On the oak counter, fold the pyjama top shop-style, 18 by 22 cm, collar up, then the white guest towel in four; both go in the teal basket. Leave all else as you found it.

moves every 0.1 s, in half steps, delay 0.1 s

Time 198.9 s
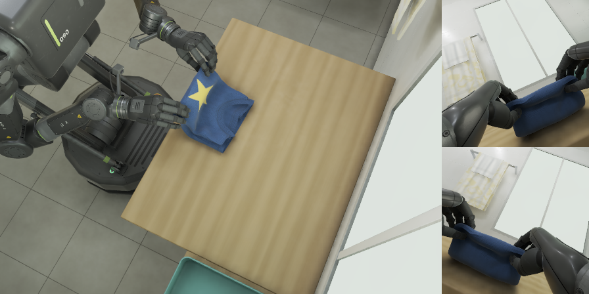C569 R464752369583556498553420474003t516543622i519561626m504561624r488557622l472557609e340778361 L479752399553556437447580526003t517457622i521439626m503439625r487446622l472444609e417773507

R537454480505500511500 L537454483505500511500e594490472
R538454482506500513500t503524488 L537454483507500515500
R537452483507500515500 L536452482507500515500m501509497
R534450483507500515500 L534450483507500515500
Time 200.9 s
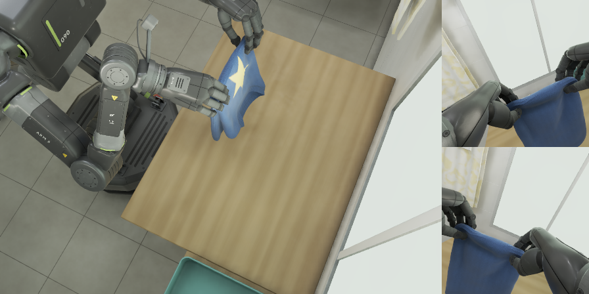C569 R489705357549586514582460460003t516542622i519560626m504560624r488556622l472556609e414739327 L504705386519586453418540540003t517458622i522440626m504439625r488446622l472444609e480740462

R505466497e510458479 L505468497502500503500
R503470498501500502500e509462485 L503470498
R502474499501500502500 L502472499501500502500
R500482500 L500482500
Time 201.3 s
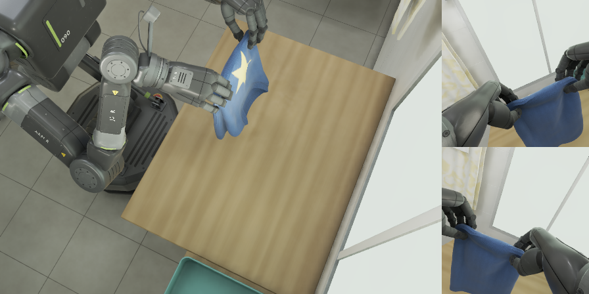C569 R491699356547587515583462460003t516542622i519560626m504560624r488556622l472556609e417731324 L505699386517587454417538541003t517458622i522440626m504440625r488446622l472444609e483734459

hold
hold
hold
hold
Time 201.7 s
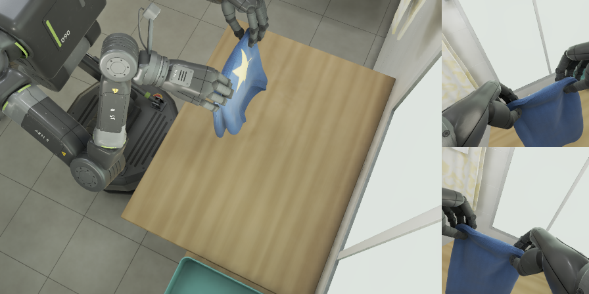C569 R491698356547587516584463460003t516542622i519560626m504560624r488556622l472556609e418729324 L505697386517587454417537541003t517458622i522440626m504440625r488446622l472444609e484732458

hold
R496496501 L497498502
L495498503
hold
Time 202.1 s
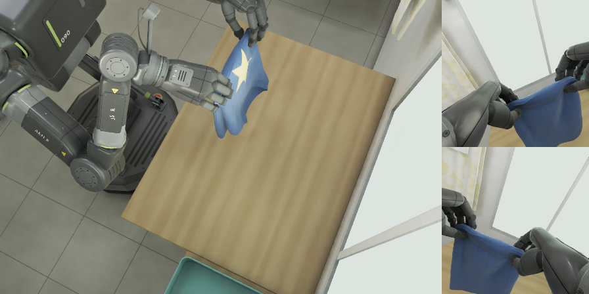C569 R491697356547587516583462460003t516542622i519560626m504560624r488556622l472556609e418729324 L505697386517587454417537541003t517458622i522440626m504440625r488446622l472444609e484732458

hold
hold
hold
hold
